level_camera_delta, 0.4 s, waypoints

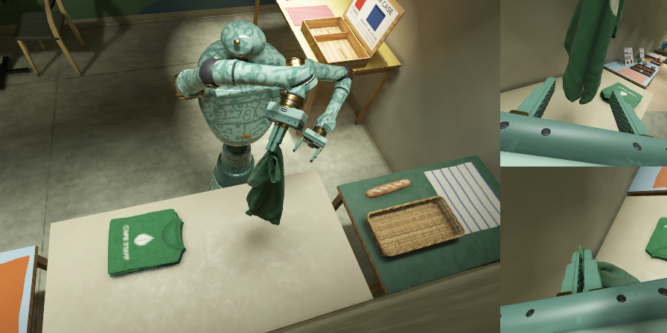R 114 664 463, -35 53 -77, -78 29 56, 4. L 323 1055 706, -57 9 -81, -82 0 58, 79. Base. Camera 2293, 7 86 51, 100 -8 0

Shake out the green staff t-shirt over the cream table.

R500499501500501500499 L500500500500500500501 B500500500
